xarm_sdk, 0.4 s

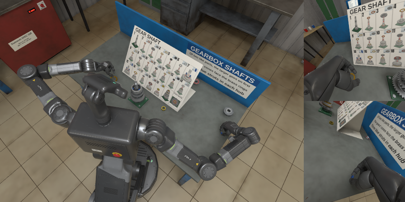R 216 -632 820, -6 13 -99, 88 47 0, 0, tips 15 36 125, 16 58 126, 7 44 66, -10 41 59, -22 40 54. L 460 143 956, 0 -35 -94, -100 0 0, 7, tips 15 -31 125, 16 -63 126, 7 -44 74, -10 -40 66, -22 -39 60. Base. Camera -265 -270 1924, 50 10 -86, 18 -98 -1
right.set_servo_cartesian([215.8, -632.2, 819.8, 179.9, -8.1, 117.8])
right.set_gripper_position(3)
right.move_thumb(15.2, 35.7, 125.0)
right.move_index(15.7, 58.1, 126.0)
right.move_middle(6.8, 44.0, 66.3)
right.move_ring(-10.1, 41.1, 59.5)
right.move_little(-21.9, 40.4, 54.0)
left.set_servo_cartesian([459.6, 142.5, 955.6, 179.8, -20.3, -89.7])
left.set_gripper_position(65)
left.move_thumb(14.9, -30.7, 124.8)
left.move_index(15.7, -62.6, 125.6)
left.move_middle(6.7, -43.5, 73.8)
left.move_ring(-10.1, -39.8, 66.0)
left.move_little(-21.6, -38.9, 59.5)
base.move(0.0, 0.0, 0.0)

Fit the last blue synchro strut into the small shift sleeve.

right.set_servo_cartesian([254.4, -568.5, 875.9, 179.8, -8.0, 125.8])
right.set_gripper_position(0)
right.move_thumb(16.1, 44.1, 122.7)
right.move_index(17.0, 50.5, 124.0)
right.move_middle(6.7, 44.0, 66.1)
right.move_ring(-10.2, 41.3, 59.2)
right.move_little(-21.5, 40.5, 54.0)
left.set_servo_cartesian([459.7, 142.6, 955.6, 179.8, -20.3, -89.7])
left.move_thumb(15.1, -30.8, 124.8)
left.move_index(15.5, -63.1, 125.7)
left.move_middle(6.6, -43.5, 74.0)
left.move_ring(-10.2, -39.8, 66.1)
left.move_little(-21.1, -39.0, 59.3)
